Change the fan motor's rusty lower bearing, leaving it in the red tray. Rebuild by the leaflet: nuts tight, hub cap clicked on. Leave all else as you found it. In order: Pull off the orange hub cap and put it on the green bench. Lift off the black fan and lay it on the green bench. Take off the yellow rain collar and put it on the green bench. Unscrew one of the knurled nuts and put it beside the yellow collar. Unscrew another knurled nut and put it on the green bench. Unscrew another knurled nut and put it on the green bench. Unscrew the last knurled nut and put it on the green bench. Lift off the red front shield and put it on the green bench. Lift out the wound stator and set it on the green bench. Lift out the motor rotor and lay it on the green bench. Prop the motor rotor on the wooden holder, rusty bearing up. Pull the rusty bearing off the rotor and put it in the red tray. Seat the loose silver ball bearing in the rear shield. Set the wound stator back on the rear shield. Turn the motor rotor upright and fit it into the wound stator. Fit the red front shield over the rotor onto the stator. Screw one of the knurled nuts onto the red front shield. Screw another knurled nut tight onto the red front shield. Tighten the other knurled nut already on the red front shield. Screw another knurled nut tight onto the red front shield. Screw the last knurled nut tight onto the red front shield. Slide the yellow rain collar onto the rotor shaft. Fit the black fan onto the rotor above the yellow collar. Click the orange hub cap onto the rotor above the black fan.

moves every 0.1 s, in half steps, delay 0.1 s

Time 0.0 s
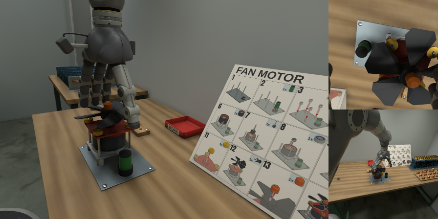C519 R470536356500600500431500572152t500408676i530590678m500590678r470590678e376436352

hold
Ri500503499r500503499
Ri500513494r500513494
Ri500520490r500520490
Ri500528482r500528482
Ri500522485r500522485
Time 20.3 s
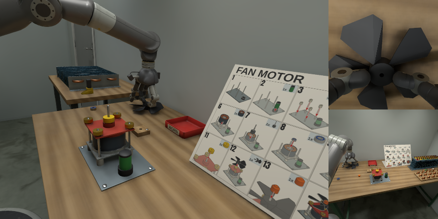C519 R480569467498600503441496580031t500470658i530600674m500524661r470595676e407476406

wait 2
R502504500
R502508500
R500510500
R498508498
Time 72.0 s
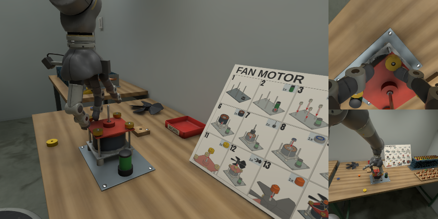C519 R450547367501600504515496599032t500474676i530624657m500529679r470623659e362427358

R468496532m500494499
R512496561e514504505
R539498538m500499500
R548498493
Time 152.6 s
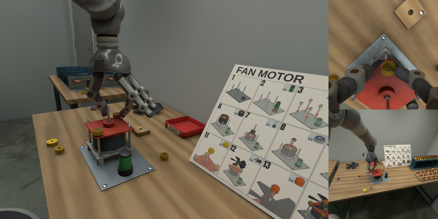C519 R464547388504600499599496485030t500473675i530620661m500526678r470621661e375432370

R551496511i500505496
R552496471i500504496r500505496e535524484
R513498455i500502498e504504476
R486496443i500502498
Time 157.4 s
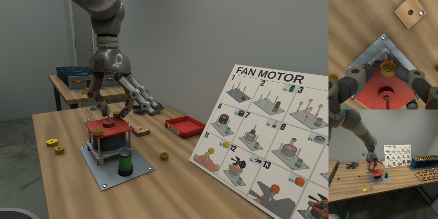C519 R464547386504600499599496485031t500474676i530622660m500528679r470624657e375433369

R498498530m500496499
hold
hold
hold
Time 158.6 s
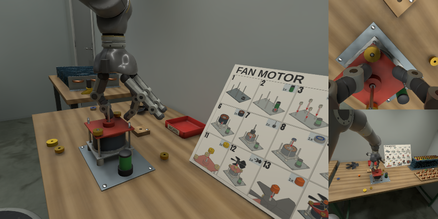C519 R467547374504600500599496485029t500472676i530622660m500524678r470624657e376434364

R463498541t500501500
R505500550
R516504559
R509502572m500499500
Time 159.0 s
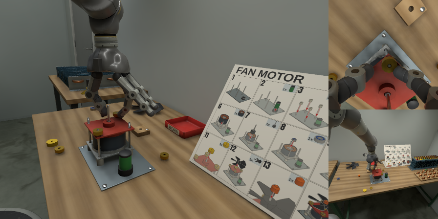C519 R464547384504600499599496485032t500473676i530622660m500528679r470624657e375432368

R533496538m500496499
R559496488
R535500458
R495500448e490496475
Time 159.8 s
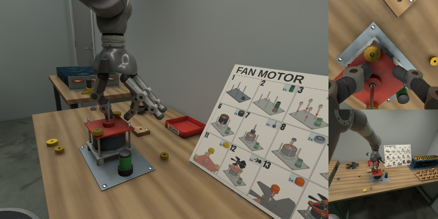C519 R465547375504600500599496485028t500473676i530622660m500525678r470624657e376434364

R463500545t500501500
R505500550
R518504559
R509502570
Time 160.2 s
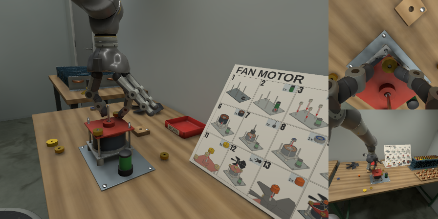C519 R464547386504600499599496485031t500473676i530622660m500527679r470624657e375432368

R530496536m500495499
R559496488m500498500
R537500457
R495500448
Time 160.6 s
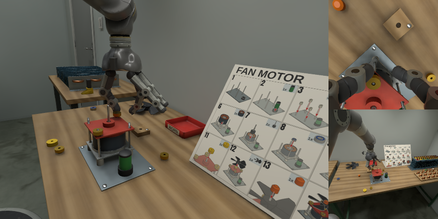C519 R471547386503600500599497485031t500471677i530622660m500524678r470624657e381436369

R485496429
R493500418
R471504458t500508498
R441504514
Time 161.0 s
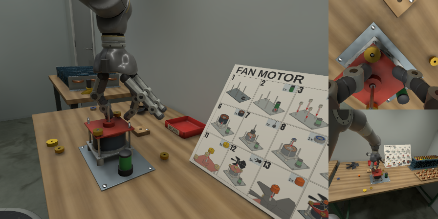C519 R465547375504600500599496485028t500473676i530622660m500524678r470624657e376433365

R463498543t500502499
R505500550e509504509
R516504559t500499500
R509502570
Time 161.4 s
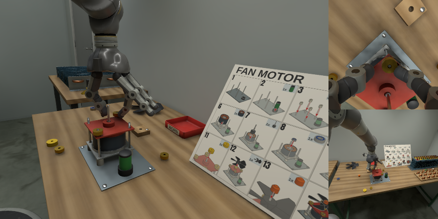C519 R464547386504600499599496485031t500474676i530622660m500528679r470624657e375432368

R533496538
R559496488m500498499
R537502457
R495500450
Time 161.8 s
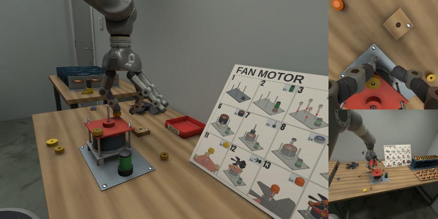C519 R472547386503600500599497485029t500471676i530622660m500524678r470624657e381436368

R485498429t500502500
R493500418t500505499
R471504460t500509498
R439504516t500504499
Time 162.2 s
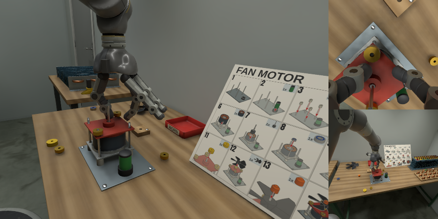C519 R465547375504600500599496485027t500473676i530622660m500524678r470624657e376434364

R463498543t500501500
R505500550
R516502559
R508502568
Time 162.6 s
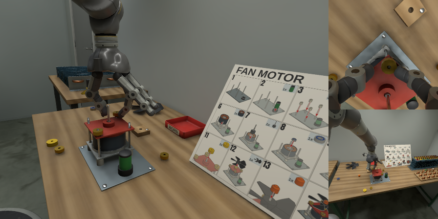C519 R464547387504600499599496485030t500473676i530622660m500527678r470624657e375432368

R532498532
R559498486e543530487
R537500457
R495498450
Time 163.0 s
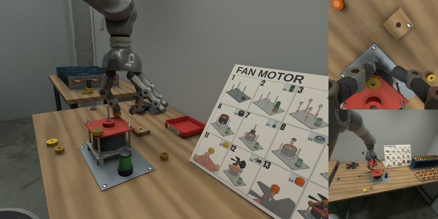C519 R472547386503600500599497485029t500473676i530622660m500525678r470624657e381437368

R483498431
R495502418498502498500
R493504454500510498500t500507498
R474504506500516500500
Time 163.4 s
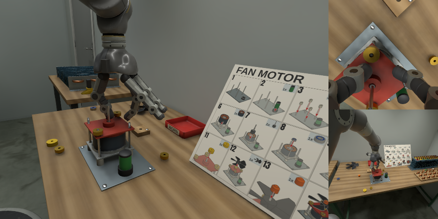C519 R469547373504600500598496481029t500472676i530622660m500524678r470624657e377434364

R480500531500520500500t500501500
R496504534500522500500
R504506528
R503504520
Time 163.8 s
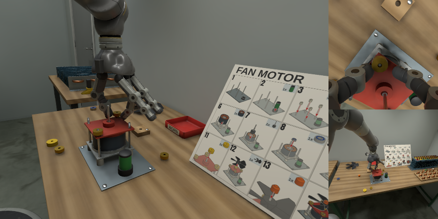C519 R467548381504600499595496468028t500473676i530622660m500524678r470624657e377434367

R503502510500500500500
hold
R498500500
Ri500503497m500496500
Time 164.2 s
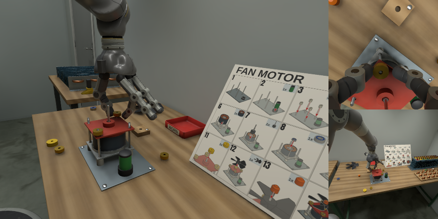C519 R467548382504600499595496468028t500473676i530622660m500524678r470624657e377434368

R500500500
Rm500496500
Rm500496500
Rm500496500
Rm500496500
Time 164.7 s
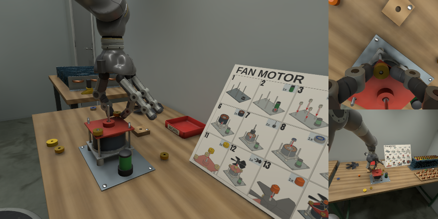C519 R467548382504600499595496468022t500473676i530621660m500518678r470624657e377434368

Rm500496500
Rt500501500m500499500
Rt500512496i500502498m500484493r500497502
Rt500523491i500498501m500469484r500494505
Rt500531486i500494504m500459475r500493506
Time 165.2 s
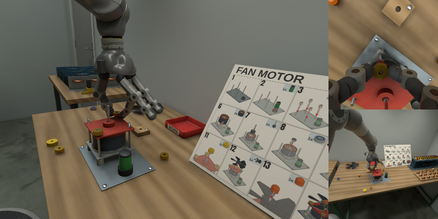C519 R467548382504600499595496468017t500475676i530619662m500515677r470621659e377434368

Ri500493505r500492506
Ri500495504m500459476r500492506
Ri500498501r500492506
Rr500492505
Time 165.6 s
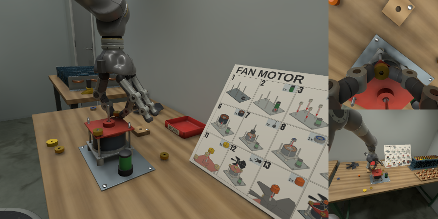C519 R467548382504600499595496468016t500476675i530607671m500515677r470612667e377434368

R500500500500498500500i500500499r500492505
R500498500500484500500r500492505
R500498500500470500500r500492505
R500498500500466500500i500505497r500492504
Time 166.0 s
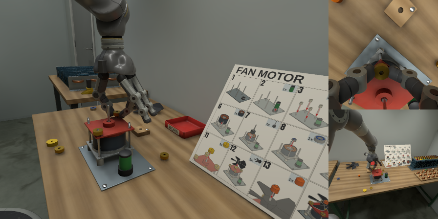C519 R467548382504600499598496480016t500476675i530602674m500516677r470603673e377434367

R500496500500464500500
R500496500500464500500
R500496500500468500500r500497501
R500498500500480500500
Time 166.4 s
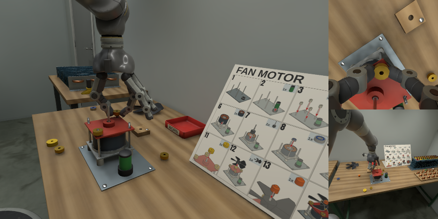C519 R467547382504600501600496508016t500476675i530608671m500516677r470596676e377434365

R500498500
hold
hold
R500484500
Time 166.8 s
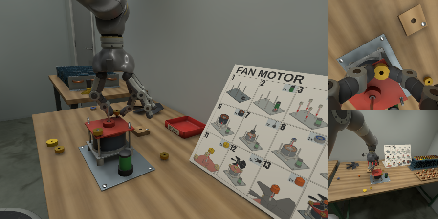C519 R467547382504600501599496510016t500476675i530608671m500516677r470595676e377434365

R504472500
R526482500500506500500
R554504498500510500500
R570534499500516502500e564548496
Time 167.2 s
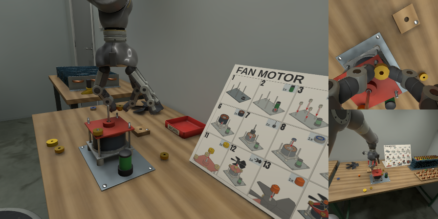C519 R473544382504600500600496505016t500476675i530608671m500516677r470595676e380436366

R572554501500520500500e572558497
R570566499500520498500
R562570500500518498500
R544570501500516498500
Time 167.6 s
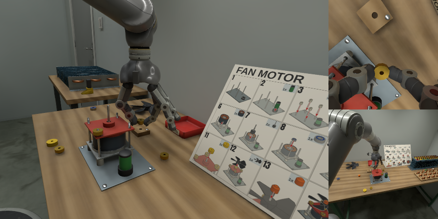C519 R488557382503600500599497491016t500476675i530608671m500516677r470595676e396450366

R528564500500512498500
R512550499
R504536500
R500518500
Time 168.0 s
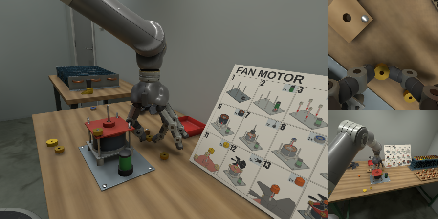C519 R492569381504600500599496485016t500476675i530608671m500516677r470595676e402457367

R498506500t500521492m500467483
Rt500507498m500488496
Rt500499500m500501500
Rt500498500m500502500
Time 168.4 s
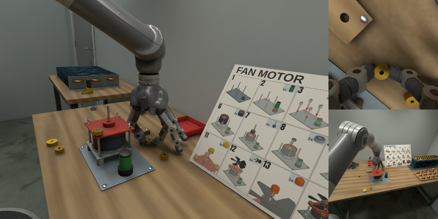C519 R492570381504600500599496485020t500475675i530608671m500518678r470595676e402457367

Rt500497499m500503499
Rt500496499m500503499
Rt500494500i500508494m500508500r500514493
Rt500496501i500507495r500517491
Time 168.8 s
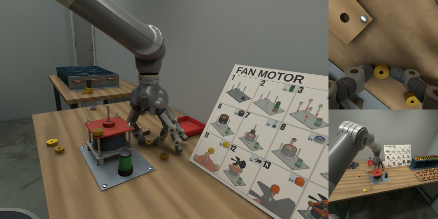C519 R492570381504600500599496485027t500471675i530609670m500521677r470598675e402457367

Rt500499501i500513490r500517490
Rt500501501r500515489
Ri500506495r500513490
Ri500505495r500510492
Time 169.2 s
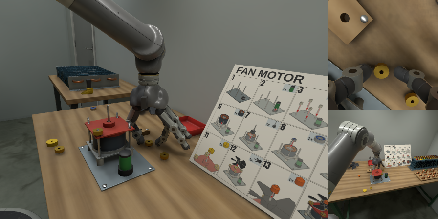C519 R492570381504600500599496485033t500470676i530620661m500527678r470618662e402457367

Rt500501500i500505496r500506495
R500498500t500501500
R500484500
R498462498500502500500
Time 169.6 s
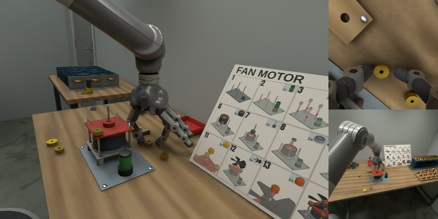C519 R492568381504600500599496485033t500471676i530625657m500527678r470624657e401456367

R487432487500506500500t500507498i500498502m500489497r500498502
R474408474500510500500t500502500i500500499m500498500r500501499
R461402462500514500500t500511497i500498502m500485496r500497502
R455406457500514500500t500499501i500501499m500504502r500501499e439444484
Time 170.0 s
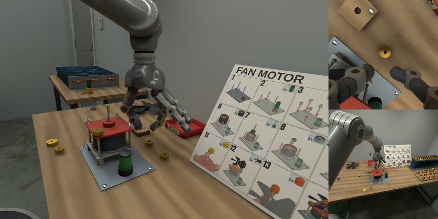C519 R485548375505600499597495477018t500477675i530622660m500518676r470622659e392446366

R451410453500514502500i500504497e437448484
R446414447500516502500i500503497e437450488
R440422442498512502500e433454490
R436440438498508502500
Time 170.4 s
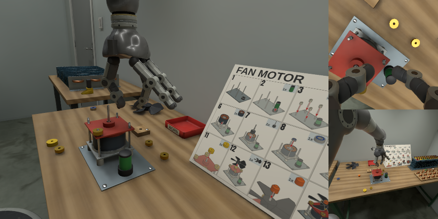C519 R475531365505600499595495468027t500474676i530625657m500524678r470625657e377434363

R436482438500504502500
R442526444
R464554464
R485558487
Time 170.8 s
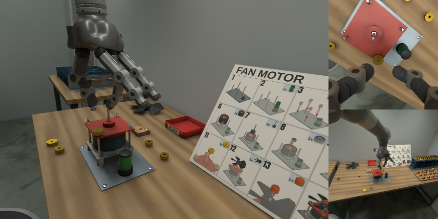C519 R463534353505600499594495467028t500474676i530625657m500525678r470625657e368429361

R496538498
R500512500
hold
hold
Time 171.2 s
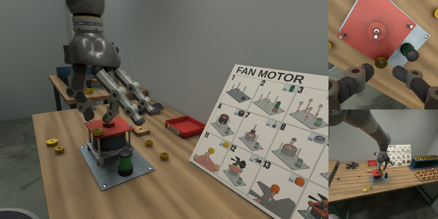C519 R463539353504600499594496467028t500473676i530625657m500525678r470625657e369430360

R500518496
R500536494
R502542496
R500536500
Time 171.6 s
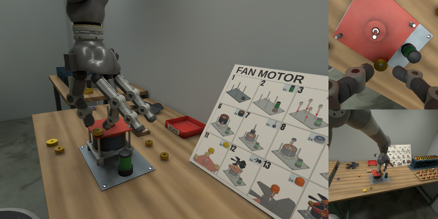C519 R463546352504600499594496467028t500473676i530625657m500525678r470625657e372432359

R498520500
R500506500m500495500
hold
Rt500501500m500495500
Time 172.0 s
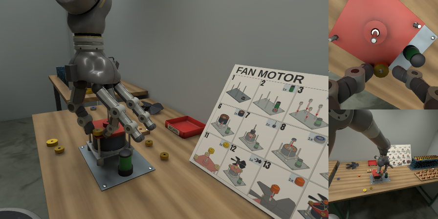C519 R463548352504600499594496467025t500473676i530625657m500521678r470625657e373432359

Rm500494500
Rm500495500
Rm500494500
Rm500498499
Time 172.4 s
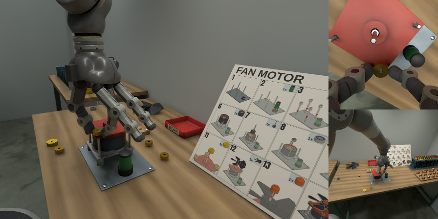C519 R463548352504600498594496467021t500472676i530625657m500517679r470625657e373432359

Rt500515495i500496503m500479491r500497503
Rt500529487i500493506m500461476r500493506
Rt500539480i500493506m500449464
R500500502500496500500t500533484i500492506m500455471r500492506
R500498502500480500500t500530487i500492506m500459475r500492506
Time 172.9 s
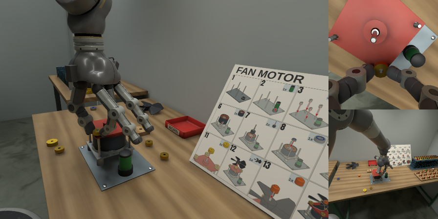C519 R463548352504600498595496468016t500475675i530617663m500515677r470618663e373433359

R502498502500462500500t500533484i500492506m500454470r500492506
R500498500500452500500t500536482i500492505m500450465r500492505
R500498500500454500500i500492505r500492505e497500480
R500498500500472500500i500492505r500492505
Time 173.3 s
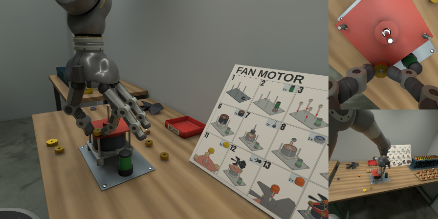C519 R463548352504600500600496503016t500476675i530606670m500515677r470607670e372433356

Rt500527488i500495503m500460476r500495503
Rt500510497i500501499m500485494r500501499
Rt500499500i500505497m500501500r500505497
R500498500500500500500t500498500i500505497m500502500
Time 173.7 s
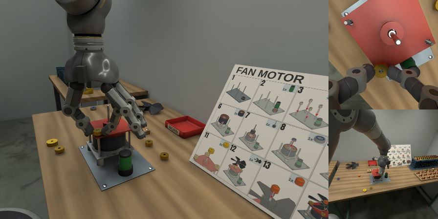C519 R463548352504600500600496504018t500474675i530605671m500516678r470606671e372433356

Rt500497500m500502500
Rm500501500
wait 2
R500500496500504500500t500501500
R497498478500522500500t500503500
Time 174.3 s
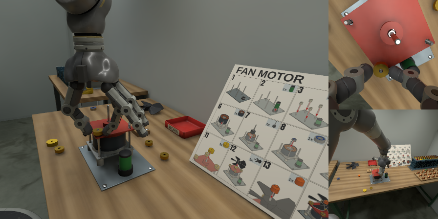C519 R463548352504600500600496504023t500472676i530608669m500518678r470609669e372433356

R490496465500536500500i500503498m500503500r500503498
R474494476500526500500i500508495m500505500r500507495
R464496496i500511492m500505500r500511492
R483498523t500499500i500511492m500504500r500511491
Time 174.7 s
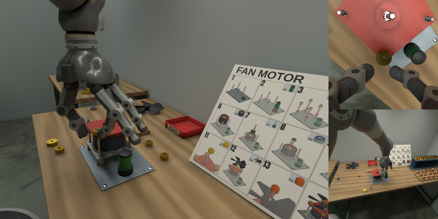C519 R459547347504600499599496485024t500474675i530613666m500521678r470613667e369430356

R511500543500500500500i500509493r500509493
R516502561
R511504569
R532504534
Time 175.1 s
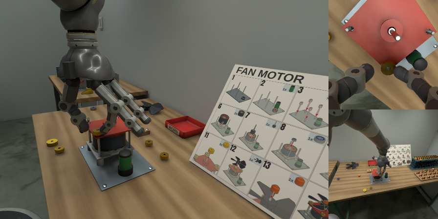C519 R460547357505600499599495485030t500473676i530624658m500527678r470624658e370431360

R559504486i500500499r500500499
R535504460i500501499
R495500452r500502498
R485498429t500502500i500504496r500503497
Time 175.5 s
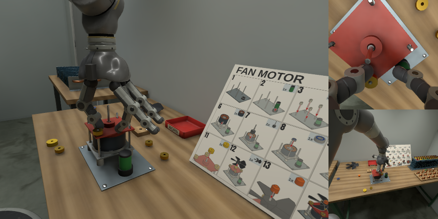C519 R467547356503600500599497485032t500470676i530622660m500525678r470620661e375434358

R493502418t500506499r500503497
R471502458t500510499i500503497r500505496
R441496514t500505499i500504496r500503497
R463492543t500501500
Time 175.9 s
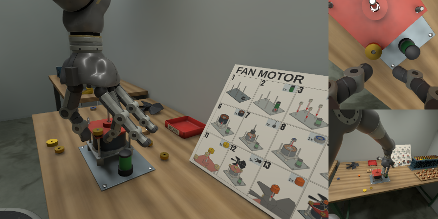C519 R461548345504600500599496485028t500474676i530622660m500525678r470621661e369431357

R503498550r500505496e501500510
R516504557r500505496
R508504568
R532504536
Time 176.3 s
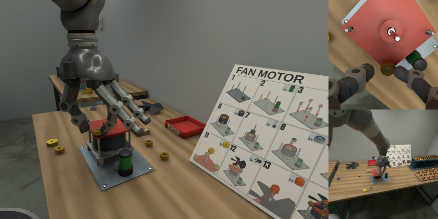C519 R460547357505600499599495485030t500474676i530622660m500527678r470623658e370431360

R561504488
R537504457
R493500450
R483498429
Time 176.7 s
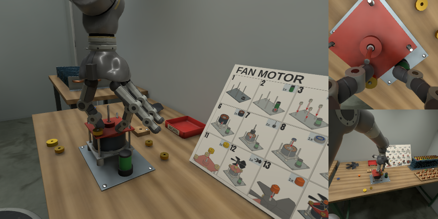C519 R467547357503600500599497485031t500471677i530622660m500525678r470625657e375434358

R493500416
R471500458t500509498
R441498514t500505499
R463494543t500501499
